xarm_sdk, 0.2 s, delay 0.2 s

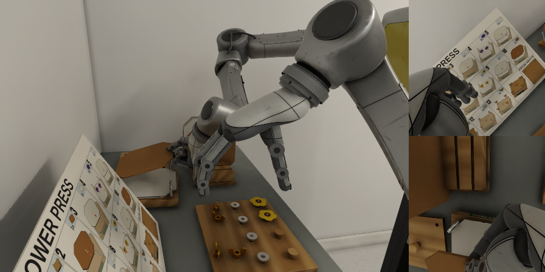R 662 -179 140, 82 -52 -23, -28 -2 -96, 0, tips 17 44 134, 18 58 135, 7 48 68, -12 46 60. L 519 218 257, 0 0 -100, -100 0 0, 104, tips 9 10 133, 25 -112 135, 6 -113 135, -11 -113 131. Base. Camera 599 571 454, -5 -94 -33, -100 5 2
right.set_servo_cartesian([662.0, -178.7, 140.1, -103.3, -9.0, -120.1])
right.set_gripper_position(0)
right.move_thumb(17.4, 43.5, 133.9)
right.move_index(17.8, 57.8, 135.4)
right.move_middle(7.3, 48.3, 68.0)
right.move_ring(-11.6, 46.2, 60.0)
left.set_servo_cartesian([519.3, 218.4, 257.2, 179.8, 0.0, -90.0])
left.set_gripper_position(850)
left.move_thumb(8.8, 10.0, 133.1)
left.move_index(24.9, -112.4, 134.9)
left.move_middle(6.5, -112.6, 135.3)
left.move_ring(-11.3, -113.2, 131.3)
base.move(0.0, 0.0, 0.0)

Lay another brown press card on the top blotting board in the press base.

right.set_servo_cartesian([660.1, -178.8, 118.3, -103.1, -6.5, -120.1])
right.move_thumb(17.4, 61.5, 126.9)
right.move_index(21.6, 38.8, 127.2)
right.move_middle(7.3, 48.0, 67.6)
right.move_ring(-11.6, 46.3, 60.0)
left.set_servo_cartesian([519.3, 218.5, 257.2, 179.8, -0.1, -90.0])
base.move(0.1, 0.0, 0.0)
